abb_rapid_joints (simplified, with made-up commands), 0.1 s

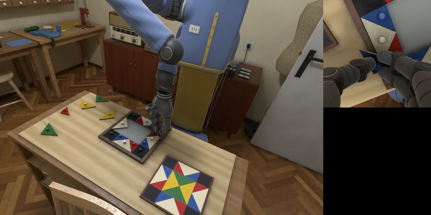R joints 109 17 -122 106 -60 10 -58, 713 -7 89, 1 1 -100, -58 -81 -1, 2, tips 0 -14 177, 15 9 177, -15 13 179. Torso joints 686. Base. Camera 1279 177 663, -76 -25 -60, -38 92 9
MoveAbsJ [108.9,17.3,-121.8,106.3,-60.1,9.7,-57.6], v10, fine, tool0;
g_MoveTo 2.4;
Set_thumb [0.0,-14.1,176.7];
Set_index [15.2,9.0,177.2];
Set_middle [-15.2,12.8,178.7];
Set_torso [686.4];
Set_base [0.0,0.0,0.0];

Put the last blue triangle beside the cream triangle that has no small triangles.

MoveAbsJ [110.1,22.2,-123.7,109.8,-60.0,9.1,-58.7], v400, fine, tool0;
g_MoveTo 0.0;
Set_thumb [0.0,-11.6,175.8];
Set_index [15.2,9.6,177.6];
Set_middle [-15.2,9.8,177.7];
